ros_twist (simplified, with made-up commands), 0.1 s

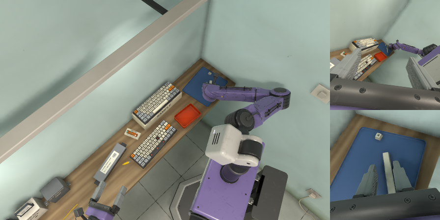R 275 -593 51, 17 -68 -71, -97 -24 0, 34. L 431 206 385, 7 -99 -14, -90 -13 41, 94. Base. Camera 157 264 1376, 20 -40 -89, -91 -41 -3

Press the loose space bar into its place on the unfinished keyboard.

right_twist: {linear: {x: 0.000, y: 0.000, z: 0.000}, angular: {x: 0.00, y: 0.00, z: 0.00}}
right_gripper: {position: 0.034}
left_twist: {linear: {x: 0.000, y: 0.000, z: 0.000}, angular: {x: 0.00, y: 0.00, z: 0.00}}
left_gripper: {position: 0.094}
cmd_vel: {linear: {x: 0.000, y: 0.000}, angular: {z: 0.00}}
